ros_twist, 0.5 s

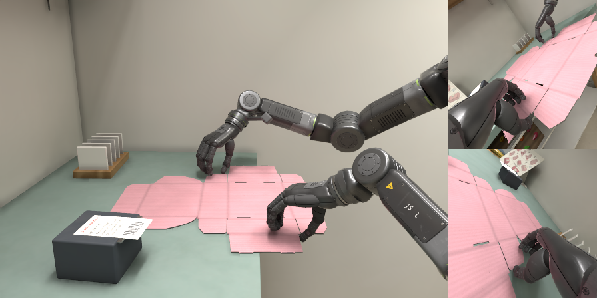R 662 -228 819, 12 12 -99, 66 74 17, 39, tips 13 21 124, 21 74 126, 4 74 125, -12 75 122, -27 77 109. L 450 99 815, 29 -11 -95, -88 35 -31, 40, tips 15 -19 124, 21 -74 126, 4 -74 125, -12 -75 122, -27 -77 109. Base. Camera 472 853 1200, 15 -95 -28, -99 -15 -1

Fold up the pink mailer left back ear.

right_twist: {linear: {x: -0.002, y: 0.004, z: 0.001}, angular: {x: 0.02, y: -0.01, z: -0.10}}
right_gripper: {position: 0.042}
right_thumb: {thumb_x: 0.005, thumb_y: -0.005, thumb_z: 0.000}
right_index: {index_x: 0.000, index_y: 0.000, index_z: 0.000}
right_middle: {middle_x: 0.000, middle_y: 0.000, middle_z: 0.000}
right_ring: {ring_x: 0.000, ring_y: 0.000, ring_z: 0.000}
right_little: {little_x: 0.000, little_y: 0.000, little_z: 0.000}
left_twist: {linear: {x: 0.021, y: 0.032, z: 0.030}, angular: {x: -0.01, y: 0.00, z: -0.10}}
left_gripper: {position: 0.040}
left_thumb: {thumb_x: 0.000, thumb_y: 0.000, thumb_z: 0.000}
left_index: {index_x: 0.000, index_y: 0.000, index_z: 0.000}
left_middle: {middle_x: 0.000, middle_y: 0.000, middle_z: 0.000}
left_ring: {ring_x: 0.000, ring_y: 0.000, ring_z: 0.000}
left_little: {little_x: 0.000, little_y: 0.000, little_z: 0.000}
cmd_vel: {linear: {x: 0.000, y: 0.000}, angular: {z: 0.000}}
